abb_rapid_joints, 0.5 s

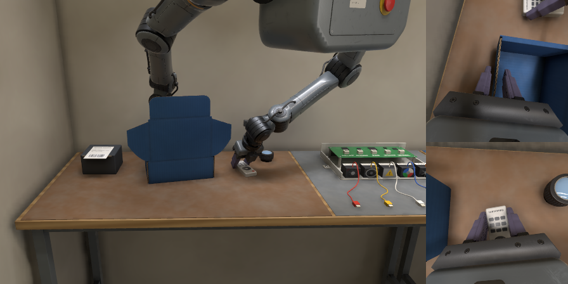R joints 36 28 -99 92 7 -71 -78, 412 -98 18, 57 -13 -81, -22 -98 0, 43. L joints 71 4 -126 40 -39 36 -152, 549 56 64, -17 -39 -91, -92 40 0, 28. Torso joints 629. Base. Camera -525 666 522, 78 -53 -33, -56 -83 1
T_ROB_R: MoveAbsJ [36.5,28.1,-99.5,91.9,6.8,-71.0,-77.6], vmax, fine, tool0;
T_ROB_R: g_MoveTo 43.3;
T_ROB_L: MoveAbsJ [71.1,4.3,-125.9,39.8,-38.5,36.2,-151.7], vmax, fine, tool0;
T_ROB_L: g_MoveTo 27.7;
Set_torso [628.6];
Set_base [0.0,0.0,0.0];

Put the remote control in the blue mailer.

T_ROB_R: MoveAbsJ [37.0,29.5,-98.7,94.9,5.9,-72.3,-78.1], vmax, fine, tool0;
T_ROB_R: g_MoveTo 33.0;
T_ROB_L: MoveAbsJ [73.7,6.5,-124.4,44.9,-39.9,34.4,-151.1], vmax, fine, tool0;
T_ROB_L: g_MoveTo 35.6;
Set_base [-0.2,-0.2,0.0];
